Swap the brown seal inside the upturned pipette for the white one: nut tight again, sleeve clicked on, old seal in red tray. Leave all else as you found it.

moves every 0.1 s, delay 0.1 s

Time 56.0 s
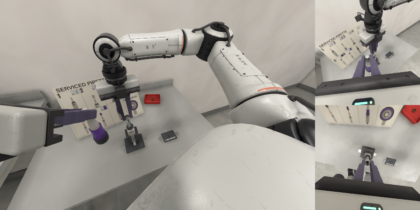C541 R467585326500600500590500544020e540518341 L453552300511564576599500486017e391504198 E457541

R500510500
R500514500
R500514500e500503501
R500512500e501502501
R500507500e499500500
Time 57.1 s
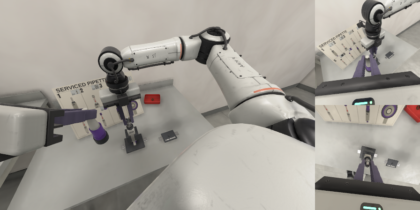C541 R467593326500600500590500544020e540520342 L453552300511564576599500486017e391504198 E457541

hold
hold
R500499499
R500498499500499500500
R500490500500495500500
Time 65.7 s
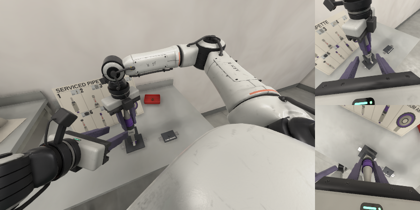C541 R466599326500600500576500565041e540525343 L461584308520564574596501474066e389522215 E457541

R500500500500555500500
R500500500500555500500e500495499
R500500500500554500500
R500500500500554500500e498493498
R499500500500555500500
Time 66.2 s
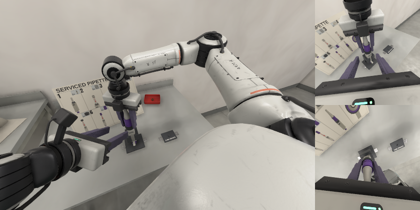C541 R467599326500600500594500467041e540523342 L461584308520564574596501474066e389522215 E457541

R499500500500555500500
R500500500500554500500
R500500500500554500500e500495499
R500500500500555500500
R499500500500555500500e500492498
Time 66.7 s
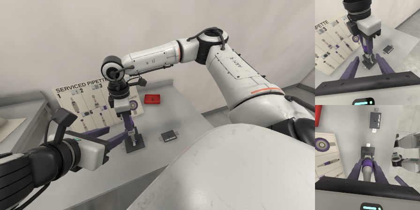C541 R467599326500600500519500402041e539520341 L461584308520564574596501474066e389522215 E457541

R499500500500554501500
R499500500500554501500
R500500500500555500500
R499500500500555500500e499492498
R499500500500554500500
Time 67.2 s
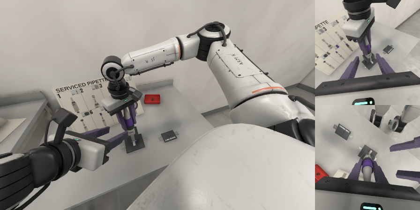C541 R467599326501600500424500435041e539517341 L461584308520564574596501474066e389522215 E457541

R500500500500554500500
R500500500500555500500
R500500500501551500510e499492497
R500500500501531500509
R500500500500511500500
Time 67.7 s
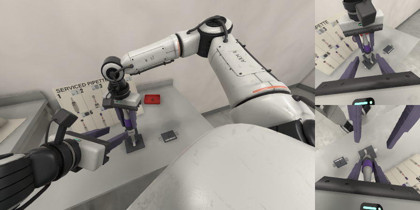C541 R466599326500600500405501531041e538513339 L461584308520564574596501474066e389523215 E457541

hold
hold
hold
R500500500500496500500
R500500500500476500500
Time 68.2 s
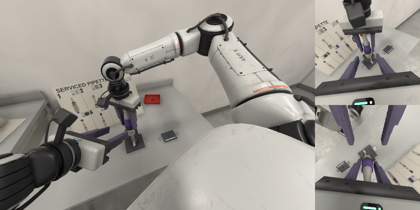C541 R467599326500600500408500540050e538513339 L461584308520564574596501474066e389522215 E457541

R500500500500456500500
R500501500500447500500e502505502
R500500500500446501500
R500500500500446500500
R500500500500445500500
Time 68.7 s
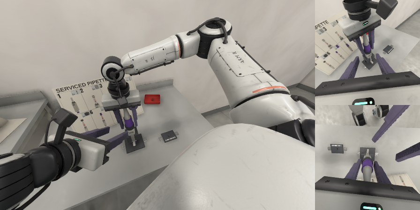C541 R466599326500600500406500465050e539515340 L461584308520564574596501474066e389522215 E457541

R500500500500445500500
R500500500500446500500e501504501
R500500501500446500500
R500500500500446500500
R500500500500446500500e500503501
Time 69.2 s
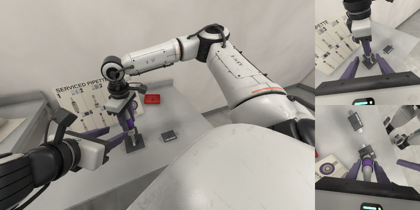C541 R466599326500600500484500401050e539519341 L461584308520564574596501474066e389522215 E457541

R500500500500445500500
R500500500500445500500
R500500500499446500500
R500499500499446500500
R500500500500446500500e499501500
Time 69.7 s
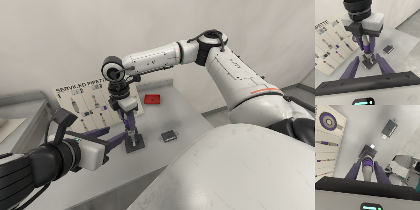C541 R466599326500600500577500436050e539522342 L461584308520564574596501474066e389522215 E457541

R500500500500446500500
R500500500500445500500
R500500500500445500500
R500500500500446500500
R500500500500446500500e499501500
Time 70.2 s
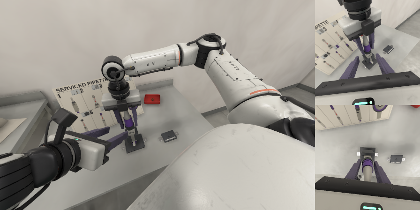C541 R466599326500600500594500535050e539524342 L461584308520564574596501474066e389522214 E457541

R500500500500446500500
R500500500500445500500
R500500500500449500500
R500500500500469500500
hold
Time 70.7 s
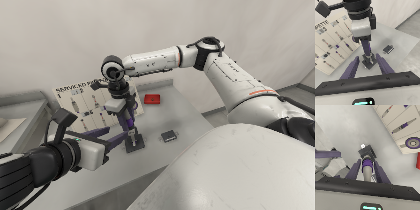C541 R466599326500600499519500598050e539527343 L461584308520564574596501474066e389522215 E457541

R500500500500499500500
R500500500500500500460
R500500500500500500460
R500500500500500500460
R500500500500500500460
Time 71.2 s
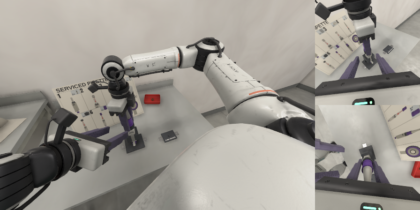C541 R466599326500600499510500600041e539527343 L461584308520564574596501474066e389522215 E457541

R500500500500500500490
R500500500500500500490
R500500500500500500490
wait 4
R500500500500523500500e500494499
R500500500500547500500
R500500500500554500500
R500500500500554500500
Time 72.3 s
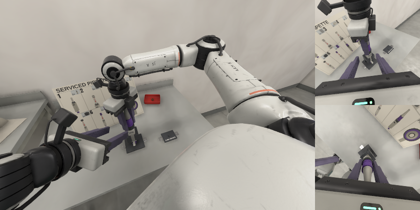C541 R466599326500600500553500585041e539525343 L461584308520564574596501474066e389522215 E457541

R500500500500554500500
R500500500500555500500e500495499
R500500500500555500500
R500500500500554500500
R500500500500554500500e500495499
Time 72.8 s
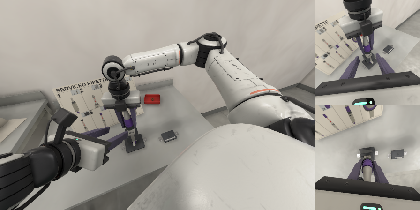C541 R467599326500600500600500497041e540524342 L461584308520564574596501474066e389522215 E457541

R499500500500555500500
R499500499500555500500
R499500499500554500500e500495499
R500500500500554500500
R499500500500555500500e499492498
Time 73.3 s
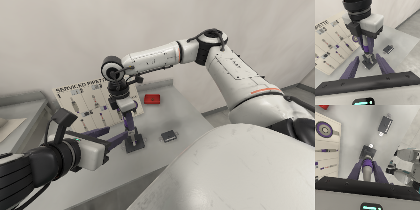C541 R467599326500600500548500412041e539521342 L461584308520564574596501474066e389522214 E457541

R499500500500555500500
R500500500500554501500
R500500500500554501500
R499500500500555501500
R499500500500555500500e499492498
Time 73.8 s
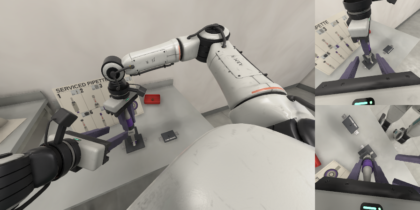C541 R467599326500600500448500414041e539518341 L461584308520564574596501474066e389522215 E457541

R499500500500554500500
R499500500500554500500
R499500500500555501500
R500500500500555501500e500492497
R500500500500550500510
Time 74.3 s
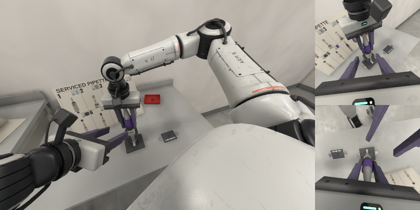C541 R467599326500600500400500502041e538515340 L461584308520564574596501474066e389523215 E457541

R499500500500531500500
hold
hold
R501500500500496500500
R501500500500477500500
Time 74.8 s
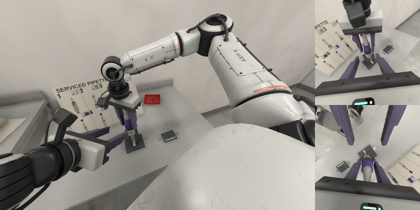C541 R466599326500600500408500538051e538513339 L461584308520564574596501474066e389522215 E457541

R500501500500456500500
R500501500500447500500e501505502
R500500500500446500500
R500499500500446500500
R500500501500446501500
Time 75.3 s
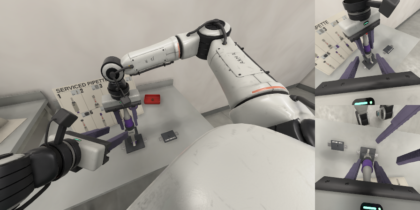C541 R466599326500600500411500455051e538516340 L461584308520564574596501474066e389522215 E457541

R500500501500446501500
R500500500500445500500e500504501
R500500499500445500500
R500500500500446500500
R500500500500446500500
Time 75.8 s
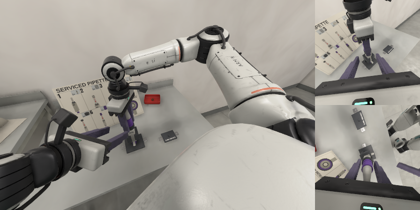C541 R467599326500600500494500400051e539519341 L461584308520564574596501474066e389522215 E457541

R500500500500446500500e501504501
R500500500500446500500
R500499500500445500500
R500500500500445500500e501503501
R500500500500446500500
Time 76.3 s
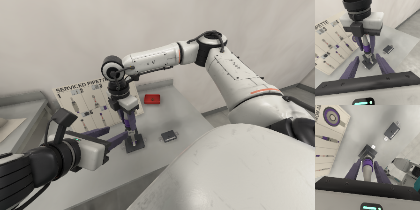C541 R466599326500600500584500445051e539522342 L461584308520564574596501474066e389522215 E457541

R500500500500446500500
R500500500500446500500e501504501
R500500500500446500500
R500500500500445500500
R500500500500445500500e499502500
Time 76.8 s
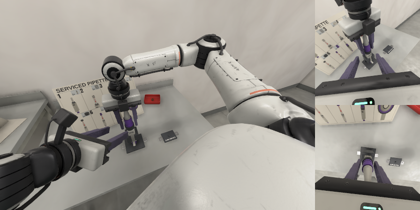C541 R466599326500600500590500544051e540525343 L461584308520564574596501474066e389522215 E457541

R500500500500450500500
R500500500500469500500
hold
hold
R500500500500500500460
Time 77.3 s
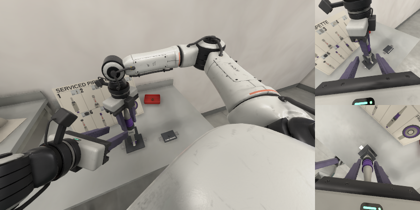C541 R466599326500600499550501587051e540526343 L461584308520564574596501474066e389522215 E457541

R500500500500500500460
R500500500500500500460
R500500500500500500460
R500500500500500500490
R500500500500500500490
R500500500500500500490
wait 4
R500500500500523500500
R500500500500547500500
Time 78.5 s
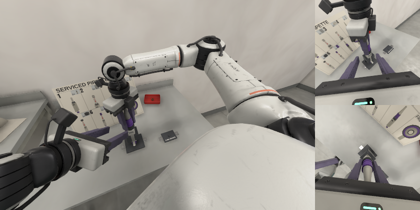C541 R466599326500600499549501587041e540526343 L461584308520564574596501474066e389522215 E457541

R500500500500554500500e499495499
R500500499500554500500
R500500499500554500500
R500500500500554500500e500495499
R500500500499555500500
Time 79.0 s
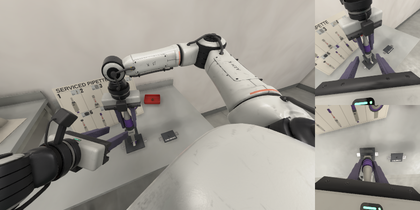C541 R467599326500600500600500508041e540524342 L461584308520564574596501474066e389522215 E457541

R499500500499555500500
R499500500500555500500e499495499
R499500499500554500500
R500500499500554501500e501492498
R500500500500555501500
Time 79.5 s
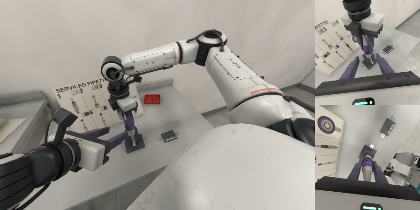C541 R467599326501600500557500418041e539522342 L461584308520564574596501474066e389522215 E457541

R499500500500555500500
R499500500500554500500
R499500500500554501500
R499500500500554501500e500493498
R499500500500555500500
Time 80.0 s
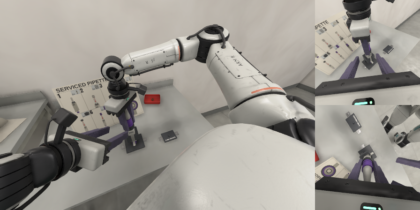C541 R467599326500600500457500410041e539519341 L461584308520564574596501474066e389522215 E457541

R499500500500555500500
R500500500500554501500
R500500500500554501500e500491497
R499500500500555500500
R499500500500551500510
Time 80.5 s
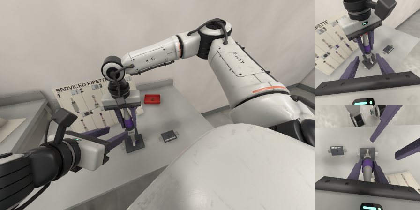C541 R467599326500600500400500491041e538514340 L461584308520564574596501474066e389522214 E457541

R500500500500531500500
R500500500500511500500
hold
R500500500500496500500
R500500500500476500500
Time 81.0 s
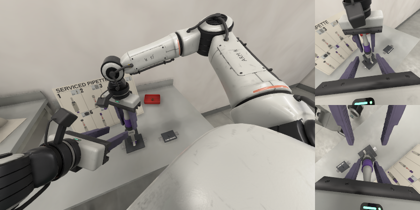C541 R466599326500600500408500540051e538513339 L461584308520564574596501474066e389522215 E457541

R500500500500456500500
R500501501500447500500
R500500500500445501500e502505502
R500500500500445501500
R500500500500446500500
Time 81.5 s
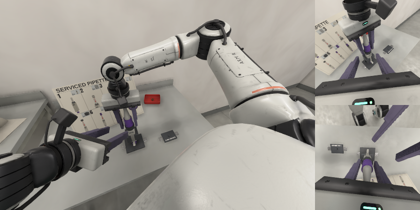C541 R466599326500600500407500464051e539516340 L461584308520564574596501474066e389522214 E457541

R501500500500446500500
R500500500500446500500e501504501
R500500500500446500500
R500500500500445500500
R500500500500445500500
